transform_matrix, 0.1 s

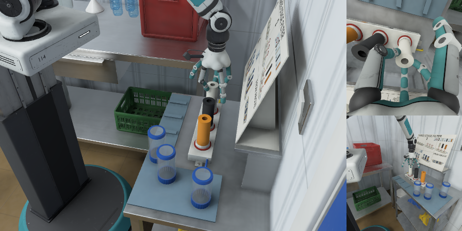R 570 324 153, 0 0 -100, 44 90 0, 36, tips 0 -26 146, 89 -29 145, 16 22 146, -14 20 146, -89 -29 145. Base. Camera 920 -559 807, -39 66 -65, 86 50 -1
matrix: -0.899 0.437 0.000 0.570 0.437 0.899 -0.002 0.324 -0.001 -0.002 -1.000 0.153; gripper: 0.036; thumb: 0.000 -0.026 0.146; index: 0.089 -0.029 0.145; middle: 0.016 0.022 0.146; ring: -0.014 0.020 0.146; little: -0.089 -0.029 0.145
base: 0.000 0.000 0.000

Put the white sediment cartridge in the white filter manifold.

matrix: -0.899 0.437 0.000 0.570 0.437 0.899 -0.002 0.324 0.000 -0.002 -1.000 0.149; gripper: 0.021; thumb: 0.000 -0.016 0.142; middle: 0.012 0.014 0.142; ring: -0.009 0.013 0.142
